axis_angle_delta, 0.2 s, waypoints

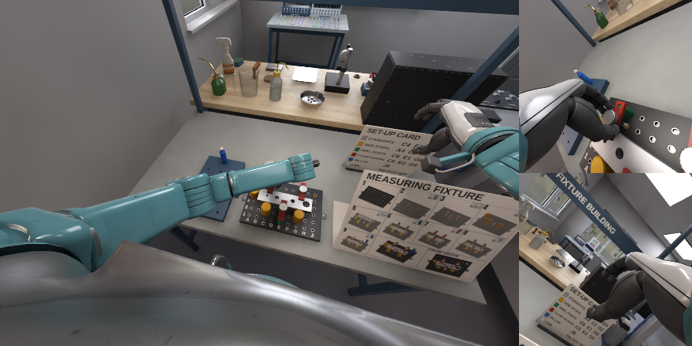R 502 -269 384, 56 0 -83, 83 0 56, 65, tips 15 6 125, 24 87 125, 7 87 126. L 471 64 98, 0 0 -100, -53 -85 0, 33, tips 15 -23 124, 23 -71 125, 7 -71 125. Base. Head 14 53. Camera 97 18 661, 58 15 -80, 25 -97 0

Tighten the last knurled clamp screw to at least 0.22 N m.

right position: 0.0 0.0 0.0; gripper: 6.6; thumb: 0.0 0.0 0.0; index: 0.0 0.0 0.0; middle: 0.0 0.0 0.0
left rotation: 0.00 0.00 -1.00 0.5; gripper: 2.3; thumb: 0.0 -0.5 0.0; index: 0.0 0.5 0.0; middle: 0.0 0.5 0.0
base: 0.0 0.0 0.0
